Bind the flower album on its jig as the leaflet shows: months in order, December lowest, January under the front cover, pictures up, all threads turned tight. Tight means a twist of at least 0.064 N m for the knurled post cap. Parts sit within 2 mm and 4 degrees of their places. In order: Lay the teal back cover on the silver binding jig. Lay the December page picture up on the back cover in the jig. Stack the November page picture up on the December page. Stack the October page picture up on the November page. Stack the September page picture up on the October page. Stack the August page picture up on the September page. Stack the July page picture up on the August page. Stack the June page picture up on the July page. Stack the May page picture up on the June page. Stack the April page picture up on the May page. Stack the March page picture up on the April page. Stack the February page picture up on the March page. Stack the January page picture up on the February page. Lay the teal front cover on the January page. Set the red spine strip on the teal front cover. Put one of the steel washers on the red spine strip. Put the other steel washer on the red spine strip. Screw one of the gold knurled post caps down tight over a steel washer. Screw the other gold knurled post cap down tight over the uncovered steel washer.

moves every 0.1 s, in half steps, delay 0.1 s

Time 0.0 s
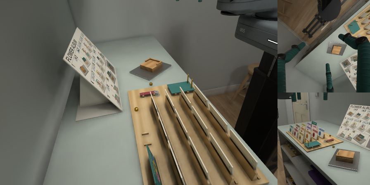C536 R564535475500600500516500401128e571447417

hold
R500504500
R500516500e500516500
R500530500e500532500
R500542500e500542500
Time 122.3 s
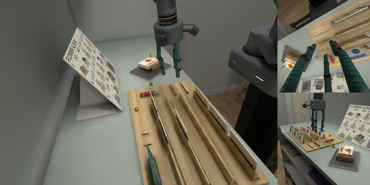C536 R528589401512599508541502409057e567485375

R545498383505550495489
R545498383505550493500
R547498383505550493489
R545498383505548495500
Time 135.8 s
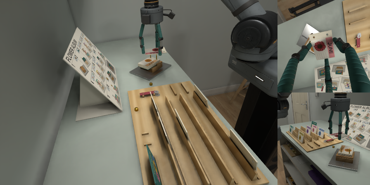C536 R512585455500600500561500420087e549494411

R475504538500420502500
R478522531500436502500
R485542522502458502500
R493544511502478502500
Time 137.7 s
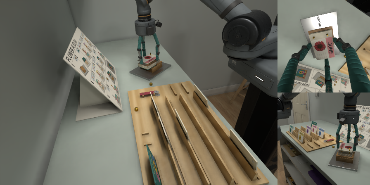C536 R505600464501600500597499477087e540502422

Re503510496
hold
hold
R500500500500500498511
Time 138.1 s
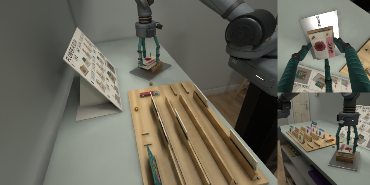C536 R505602464500600500597500476087e541504422

R500500500
hold
hold
hold
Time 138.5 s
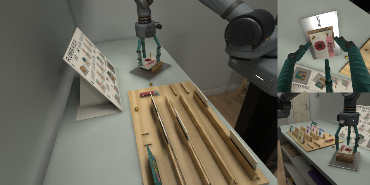C536 R505602464501600500597499476098e540505422

hold
R500478500
R501456496500502500496
R512446468502510500500
R522450437504520497490
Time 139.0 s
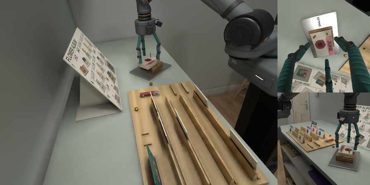C536 R505596463501600500597499475098e543500418

R532466405504530497500
R539488388503538496484
R543498381505540495500
R542500379505540495480
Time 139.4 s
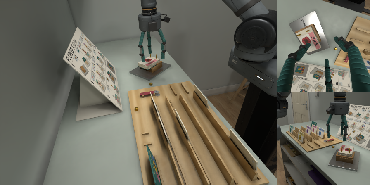C536 R511590445502600503590500456096e549493404

R542498379505540495500e545478415
R542498379505540493490e544484419
R540498380503540494500e539484428
R541498382503540494492e538486434
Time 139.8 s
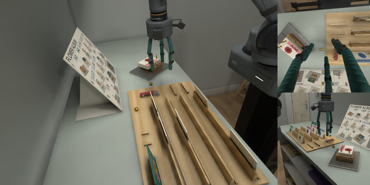C536 R520590419506600506572500431072e560487385

R543500381503540496500
R542500379505540495491
R540498380505540495500
R540498380503540496491
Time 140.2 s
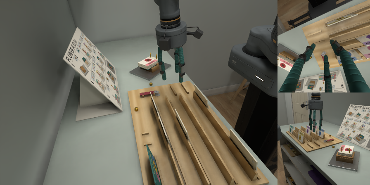C536 R530589389511599508545502411058e571484367

R541498382503540496500
R543498381503540496491
R540498380503542496500
R540498380503542496491
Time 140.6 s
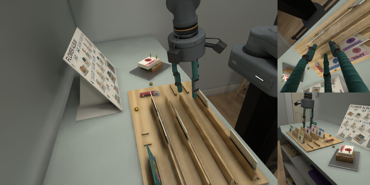C536 R537589366516598508520505402048e576483359

R541498382503540496500e524512454
R541498382504540497492
R539498382504540497500
R537498386504538497494
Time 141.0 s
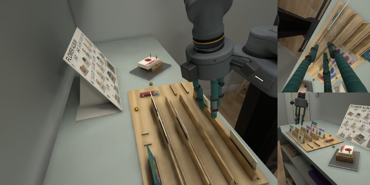C536 R547588337521597507486510402034e581486345

R531500403502532498500
R526504426500526498500
R517512459500516498500
R508520487
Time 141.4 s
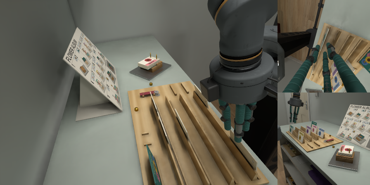C536 R553588319524597505466513407030e582488339

R502516500
hold
hold
hold
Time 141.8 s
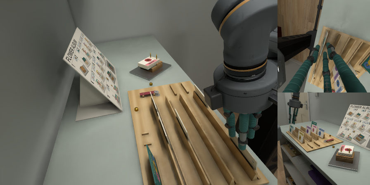C536 R554591317525597504464513408030e582489338

hold
R500518498
R504534497498500500490
R508536499
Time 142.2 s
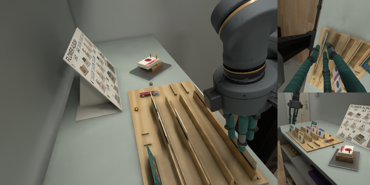C536 R554594317525597503464513408030e581489338

R510528501498500502500
R506516501
hold
hold
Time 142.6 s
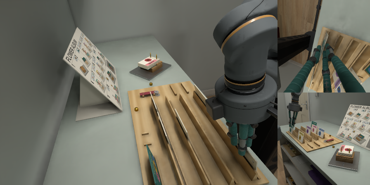C536 R556599317524597503464511408020e581491337

R500500500500500500480
hold
hold
hold
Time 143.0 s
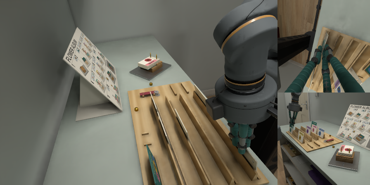C536 R556599317524597503464511408009e581491337

hold
hold
hold
hold
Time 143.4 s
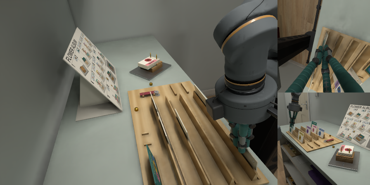C536 R556599317524597503464511408007e581491337

R500478500
R500452500
R500424500
R501410506500504500500
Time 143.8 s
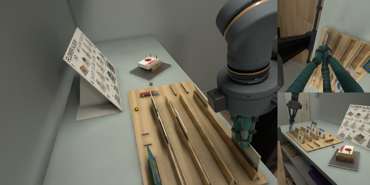C536 R556592317523597502464511408007e583489338

R495422539497518494500
R488448576494534489500
R482478603492546483500e484488563
R479498616492552483500e472496564
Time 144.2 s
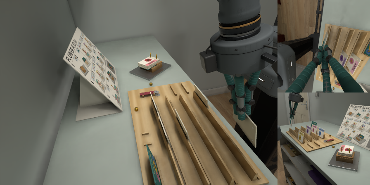C536 R554577331528596492444509418007e586481350

R482506618492554483500e460500564
R482506618492554485500e461504568
R480506618492552485500
R480506618492552485500
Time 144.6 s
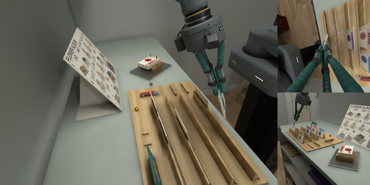C536 R550578353531591474420511442007e580481361

R478506618492552485500
R476506618490554485500
R478506618490554485500
R478506618490552485500
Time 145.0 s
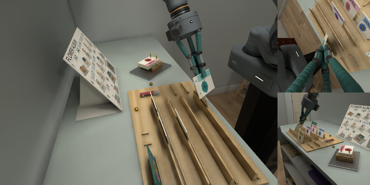C536 R545579382526584453404519481007e566486386

R478504618492552485500
R477508614492552485500
R478528606492548487500
R482550589493540491500e485558595
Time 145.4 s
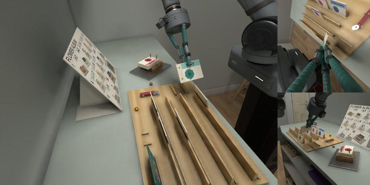C536 R541582407514578439406530517007e559493410

R489568552497524494500e488558564
R496578517
R498564498
R497542496504500501510
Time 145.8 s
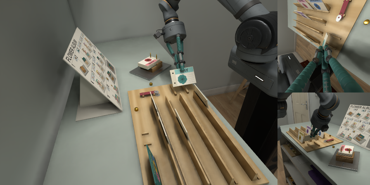C536 R539597414509576436409533526007e556504421

R500520500502500502507
hold
hold
R498502500502500500507
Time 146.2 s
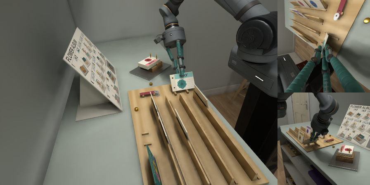C536 R539599414509576436409532526014e556505421

R498510512
R495522525500500500512
R496532531
R496536529500500500506
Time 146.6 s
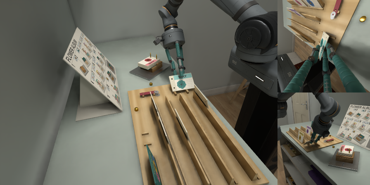C536 R539603418509577436409533527027e555507423

R496530529
R494518531500500502515
R496490527502500502500
R498466514504502499520
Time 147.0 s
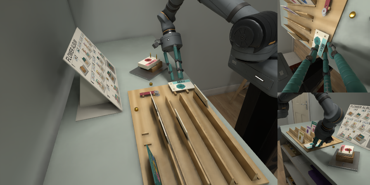C536 R538608424509576436409532526040e552513430

R502464500512508498500
R504478487520514497516
R507492477530520496500
R508500471538528497520
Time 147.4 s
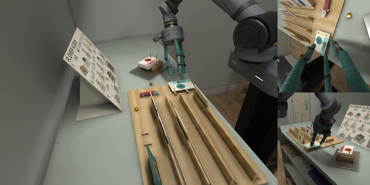C536 R538602424505583444412530537063e556506424

R510502468542530496500
R510502470544530494516
R508502473544530494500
R508502473542530494517e536452410
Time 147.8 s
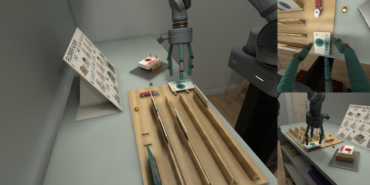C536 R540602417499596473424517563086e567494403

R510502472538526495500
R507504477534522495500
R502512488520514497500
R501518496
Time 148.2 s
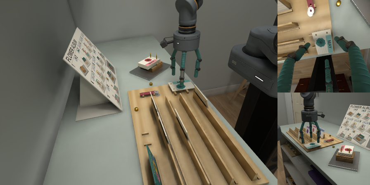C536 R542604411499600500439500579100e574487385

R500514502
hold
hold
hold
